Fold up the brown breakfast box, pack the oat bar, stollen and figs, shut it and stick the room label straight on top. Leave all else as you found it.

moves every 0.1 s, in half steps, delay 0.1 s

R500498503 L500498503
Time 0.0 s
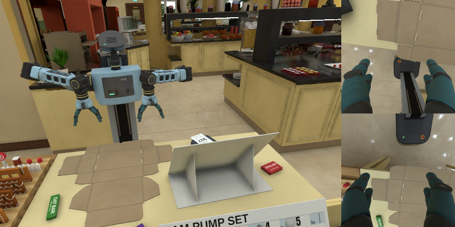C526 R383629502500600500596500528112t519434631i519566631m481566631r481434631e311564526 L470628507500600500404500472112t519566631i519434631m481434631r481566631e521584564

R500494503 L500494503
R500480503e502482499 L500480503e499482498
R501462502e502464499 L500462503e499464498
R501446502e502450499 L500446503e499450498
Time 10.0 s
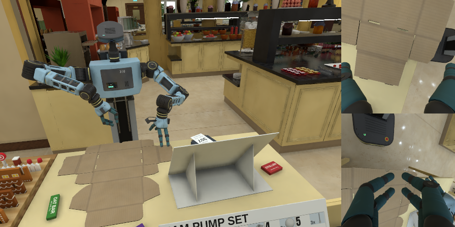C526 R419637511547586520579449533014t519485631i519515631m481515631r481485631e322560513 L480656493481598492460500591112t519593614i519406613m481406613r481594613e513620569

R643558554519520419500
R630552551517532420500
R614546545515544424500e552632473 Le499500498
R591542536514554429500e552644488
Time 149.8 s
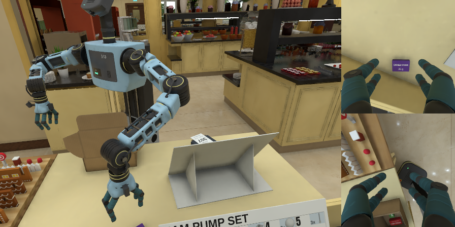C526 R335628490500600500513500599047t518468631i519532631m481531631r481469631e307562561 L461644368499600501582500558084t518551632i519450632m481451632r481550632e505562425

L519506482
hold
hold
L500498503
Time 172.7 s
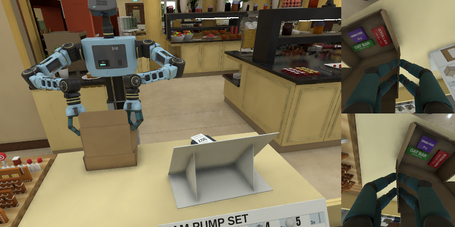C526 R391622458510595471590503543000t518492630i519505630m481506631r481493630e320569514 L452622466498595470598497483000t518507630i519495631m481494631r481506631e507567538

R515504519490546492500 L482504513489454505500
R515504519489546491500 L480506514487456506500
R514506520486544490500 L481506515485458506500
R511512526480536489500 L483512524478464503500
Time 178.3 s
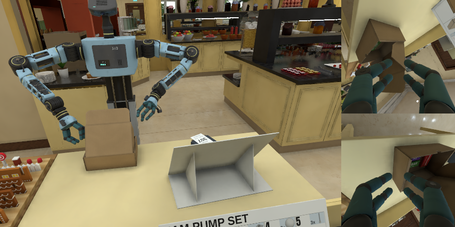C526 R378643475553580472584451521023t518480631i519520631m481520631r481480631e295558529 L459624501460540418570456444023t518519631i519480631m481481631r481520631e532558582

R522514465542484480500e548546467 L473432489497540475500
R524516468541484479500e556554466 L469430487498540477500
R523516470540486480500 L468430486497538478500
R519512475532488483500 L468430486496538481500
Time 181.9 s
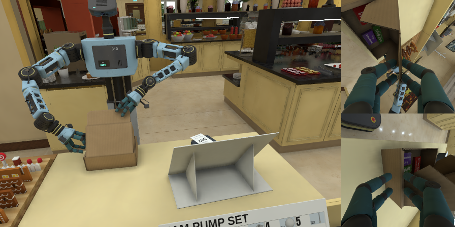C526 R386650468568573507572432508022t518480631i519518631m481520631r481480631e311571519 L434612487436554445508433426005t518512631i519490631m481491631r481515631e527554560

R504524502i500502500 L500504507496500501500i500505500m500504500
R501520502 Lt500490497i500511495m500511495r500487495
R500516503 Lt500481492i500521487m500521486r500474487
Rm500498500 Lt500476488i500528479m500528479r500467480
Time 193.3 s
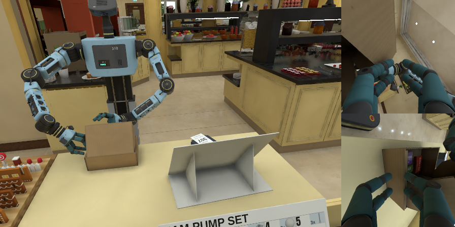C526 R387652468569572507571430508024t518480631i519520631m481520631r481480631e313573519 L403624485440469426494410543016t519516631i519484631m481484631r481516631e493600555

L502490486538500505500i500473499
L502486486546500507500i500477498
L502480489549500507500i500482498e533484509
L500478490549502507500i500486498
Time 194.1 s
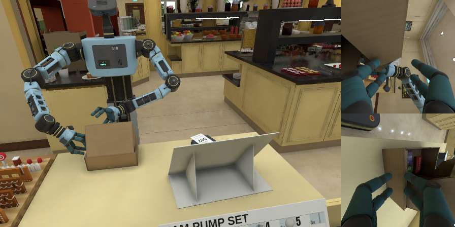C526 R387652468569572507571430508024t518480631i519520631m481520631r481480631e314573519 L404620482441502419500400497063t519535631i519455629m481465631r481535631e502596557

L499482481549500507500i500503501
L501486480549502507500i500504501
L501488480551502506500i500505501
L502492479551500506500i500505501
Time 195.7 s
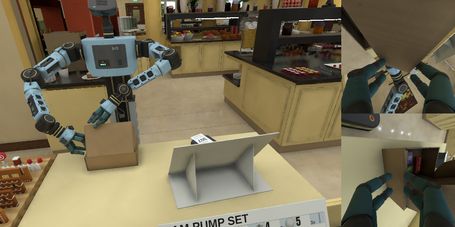C526 R387652468569572507571430508023t518480631i519520631m481520631r481480631e313573519 L404619473435563457512453413056t519538631i519466631m481465631r481535631e501554531

L496558537488500496500t500488499i500509498m500509499r500491499
L496556529483498497500t500481498i500522495m500521496r500479496
L497558524483498497500t500476495i500537488m500531490r500469490
L498564521483498497500t500481497i500526493m500520494r500477494
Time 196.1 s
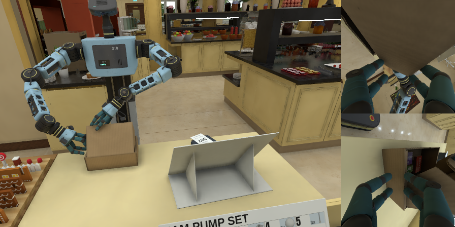C526 R387652468569572507571430508023t518480631i519519631m481520631r481480631e313573519 L403627479436561453511447416053t518537631i519468631m481474630r481529630e503566535

Rm500492498 L499566520483498497500i500513497m500508498r500487497
L500554524483498497500t500494500i500504501m500496503r500502503
L500542522486498498500t501498501i500501501m500492504r500508504
Ri500489498 L500526514t501501501i500500501m500491504
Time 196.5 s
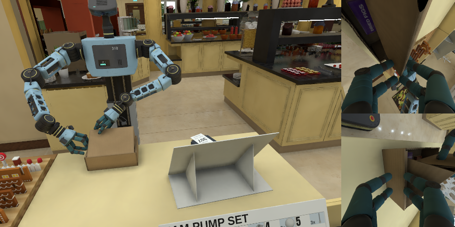C526 R387652468569572507571430508022t518480631i519519631m481519631r481480631e314573519 L403636484437557447510438422023t518523629i519484628m481491625r481510626e503579541

Ri500490498 Lt501501501i500499501m500492503r500507502
Lt500501500i500499500m500493502r500505501
Li500498500m500495501r500505501
Li500498501m500496501r500504501
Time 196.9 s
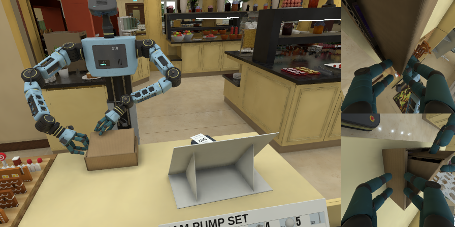C526 R387652468569572507571430508023t518480631i519519631m481519631r481480631e314573519 L403639486438555445510436424029t519526631i519481630m481482629r481519629e503583544

Lt500501500i500498501m500497501r500503501
Lm500497501r500503501
hold
Li500499500
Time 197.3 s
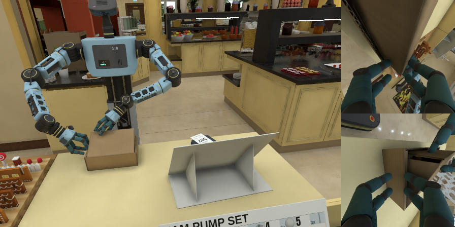C526 R387652468569572507571430508023t518480631i519519631m481519631r481480631e314573519 L403639486438555445510436424033t518527630i519478630m481478631r481523631e503583544

L500504497i500498500m500498500r500502500
Rm500492498 L500506500t500508501i500490502m500490501r500509501
L500506503t500517501i500480502m500480501r500520501
Ri500490498 L499506506t500519500i500477500m500477500r500523500
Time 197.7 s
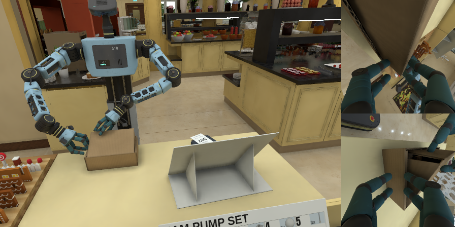C526 R387652468569572507571430508023t518480631i519519631m481520631r481480631e314573519 L403639486438555445510436424038t518529631i519475631m481474631r481526631e503583544

L499504508i500482499
L499504508i500490499
L499504508
L499504508
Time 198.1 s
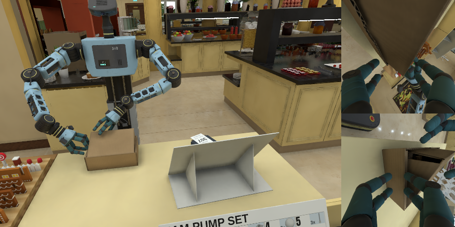C526 R387652468569572507571430508023t518480631i519520631m481520631r481480631e313573519 L403640487438555444510435424079t518548631i519453631m481453631r481547631e503584545

R496508501 L498508511499498496500
R490486500499498506500 L495518511498490487500
R478464496499496506500m500492497 L492528513498484480500
R457442494 L492534513497480475500
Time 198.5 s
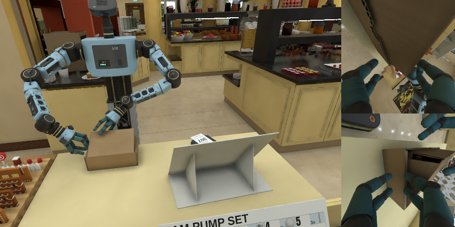C526 R386651468569572508572431508022t518480631i519518631m481518631r481480631e313573519 L402642488440557443510435425080t518548631i519452631m481452631r481549631e503586546

R445434494i500502500m500503501e460460513 L491540516497482478500
R447446498i500508501m500506502e468468510 L494546516500488486500
R466466500m500507502e481482508 L497550517
R484484499i500506501e496492501 L501552512t500497501
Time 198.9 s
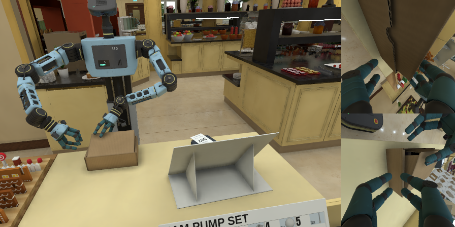C526 R378642467567574508573432509018t518480631i519514630m481515630r481480631e306566521 L401648490454562437509433427083t518551630i519451631m481452631r481549631e497591546

L501548509
L502536506500500500500t501496501
L501520504t501496501
R501498504 Lt501495501
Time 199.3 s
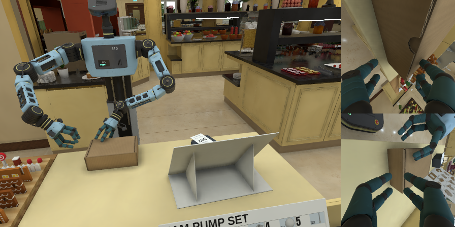C526 R376640466567573508573432509023t518480631i519519631m481519631r481480631e305565522 L401656491455563437509433427083t518551631i519451631m481452631r481549631e494595548

R502498503497498500500 L502496503
R509498499494492502500 L501474502t500493501
R517496496486486505500 L507450507499498498500
R527494493479478508500 L519430523495492496500t500496500
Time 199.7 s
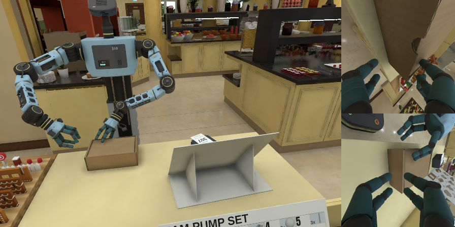C526 R376640466567574508573432511023t518480631i519519631m481520631r481480631e306565522 L401656492455563437509433427081t519549632i519451631m481452631r481549631e494595548

R533492492472472512500 L534428545487484492500t500502499
R538490491468468513500 L550446568481476487500
R538488491468466513500 L563464583476468483500
R538490491468466513500 L572476589473464482500t500502500
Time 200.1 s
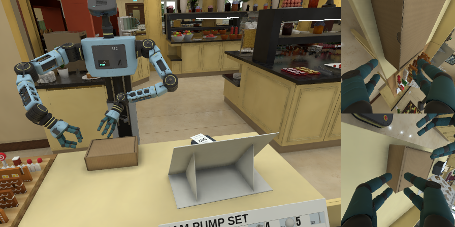C526 R381639465562578507573439531023t518480631i519520631m481520631r481480631e309564519 L406645498462561430511428431079t519547631i519451631m481452631r481549631e499593551

R539490490468466513500 L579482586471464483500
R539492490468468513500e527484479 L595490573471464483500e524514556
R538492491466468514500e527482479 L609498555473466482500
R538492491466468514500e526484482 L624506531477470484500
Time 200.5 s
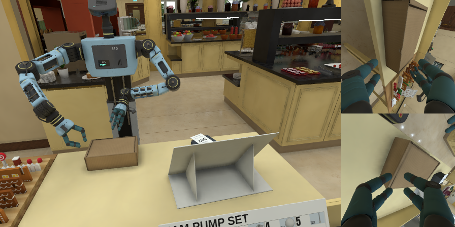C526 R387638463555584503568453556023t518480631i519520631m481520631r481480631e313562516 L419641511483552416516418446081t519549631i519451631m481452631r481549631e503597562

R538490491466466514500e526488484 L631510513480472485500
R539490490468466513500e531484481 L638514502481476487500
R536490489468466513500e531484481 L638516499481476487500
R538492491468466513500e529488485 L637516497482476488500
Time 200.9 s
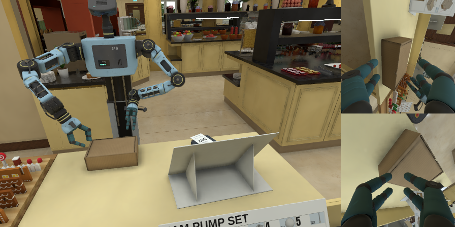C526 R393637460548588497558471576023t518480631i519520631m481520631r481480631e317559513 L441642515501542409516410459081t519549631i519451631m481452631r481549631e512593569

R538490491468468513500e529488485 L637516497482476488500
R536492492466468511500 L637516497484476487500
R531492493471472511500 L637516497484478487500
R519494496480480507500 L634514497484478487500
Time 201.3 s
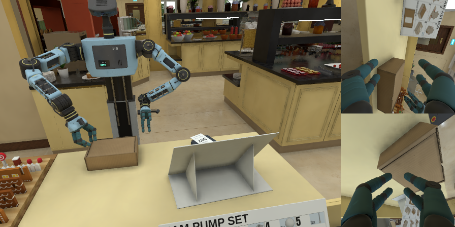C526 R400636458542590489543491590023t518480631i519520631m481520631r481480631e322557510 L465645514516532407514406470081t519549631i519451631m481452631r481549631e520587575

R509496499 L634514497482478488500
L633516495484476487500
L633516495484476487500e507484507
L634514497484476487500e504488502
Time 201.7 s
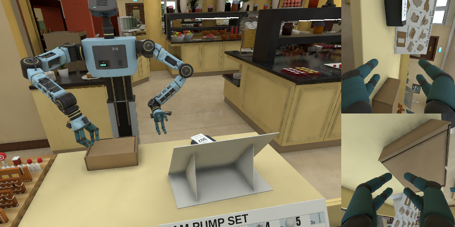C526 R402635457541590484535500594023t518480631i519520631m481520631r481480631e324556509 L488648513530521407511402481081t519549631i519451631m481452631r481549631e523582580

L635514494482478488500
L633516488484478487500
L623518478485478489500
L600522457486478490500
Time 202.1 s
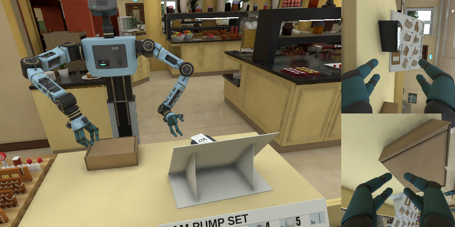C526 R402635457541590484535500594023t518480631i519520631m481520631r481480631e324556509 L512650511542509410505400493081t519549631i519451631m481452631r481549631e524580580

L569520449489482491500
L539514461494488495500
hold
hold
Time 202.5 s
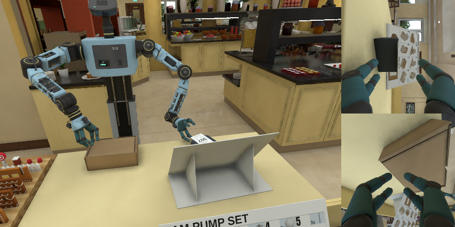C526 R402635457541590484535500594023t518480631i519520631m481520631r481480631e324556509 L526654504551499414500400500081t519549631i519451631m481452631r481549631e521585577

hold
hold
hold
L497498500
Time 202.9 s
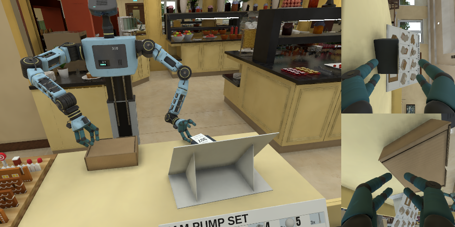C526 R402635457541590484535500594023t518480631i519520631m481520631r481480631e324556509 L527654504552500415500400500081t519549631i519451631m481452631r481549631e520585576

L496496501
hold
hold
L497498502
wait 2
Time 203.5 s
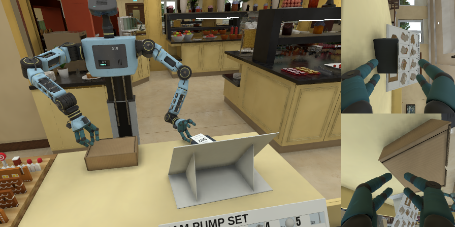C526 R402635457541590484535500594023t518480631i519520631m481520631r481480631e324556509 L527654504552500415500400500081t519549631i519451631m481452631r481549631e520585576

L500498500t500491500i500509500m500510500r500491500
L502498496t500488500i500512500m500512500r500488500
L504496495t500488500i500512500m500512500r500488500
L503496493t500488500i500512500m500512500r500488500
L503498493t500488500i500512500m500512500r500488500
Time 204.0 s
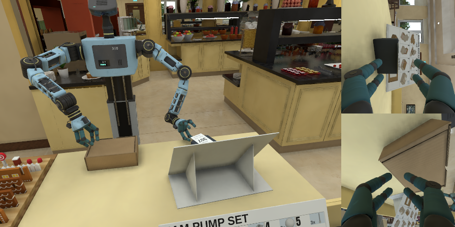C526 R402635457541590484535500594023t518480631i519520631m481520631r481480631e324556509 L527654503552500415500400500061t519538631i519461631m481462631r481539631e520585576

L503498493t500488500i500512500m500512500r500488500
L504498495t500488500i500512500m500512500r500488500
L505498494t500497499i500505499m500504499r500496499
L508498487t500490496i500516495m500516495r500484495
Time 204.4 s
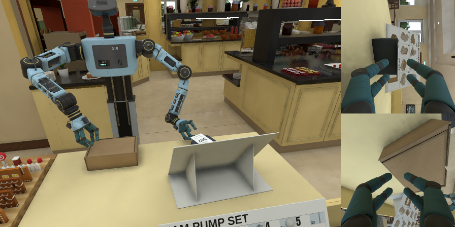C526 R402635457541590484535500594023t518480631i519520631m481520631r481480631e324556509 L528653501552500415500400500032t519523631i519475631m481475631r481525631e520585576

L511498480t500497499i500504499m500504499r500496499
L513498476t500489497i500515495m500515495r500485495
L516498474t500501502i500498502m500497502r500502502
L516496474t500497499i500508498m500508498r500492498
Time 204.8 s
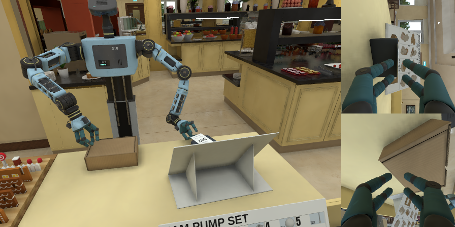C526 R402635457541590484535500594023t518480631i519520631m481520631r481480631e324556509 L530653498552500415500400500014t519516629i519485629m481485629r481515629e520585575

L514496475t500505502i500494503m500494503r500506503
L510498483
hold
hold
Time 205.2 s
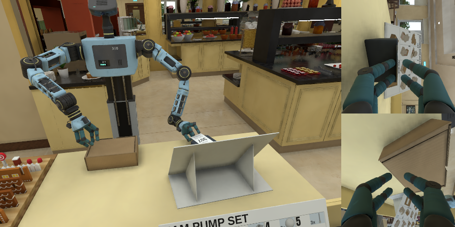C526 R402635457541590484535500594023t518480631i519520631m481520631r481480631e324556509 L532653494552500415500400500016t519517630i519485630m481485630r481515630e519586573

hold
hold
Li500499500m500499500
hold
L500498503
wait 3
Rt500504500i500495500m500496500r500505500 Lt500496500i500505500m500505500r500495500
R498500504
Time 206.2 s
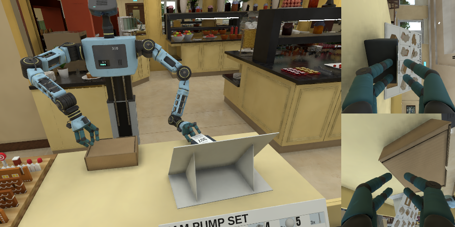C526 R402635457541590484535500594023t518480631i519519631m481520631r481480631e324556509 L533653494552500415500400500021t519518631i519482631m481482631r481518631e519586573

Rt500504500m500496500 Lt500496500i500505500r500495500
Rt500503499i500495499m500496499r500505498 Lt500496500i500505500m500505500r500495500
Rt500508497i500487495m500487495r500514495 Lt500496500i500505500m500505500r500495500
Rt500502500i500496499m500496499r500505499 Lt500496500i500505500m500505500r500495500
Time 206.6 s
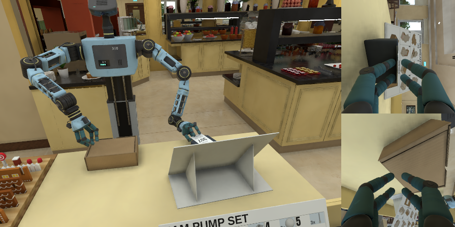C526 R402635458541590484535500594012t518486630i519513630m481514630r481486630e324556510 L533653494552500415500400500009t519513631i519488631m481488631r481512631e519586573

Rt500505498i500492497m500492497r500509497 Lt500496500i500505500m500505500r500495500
Rt500496502i500507503m500506503r500493503 Lt500496500i500505500m500505500r500495500
Lt500496500i500505500m500505500r500496500
Rt500496502 Lt500496500r500499500
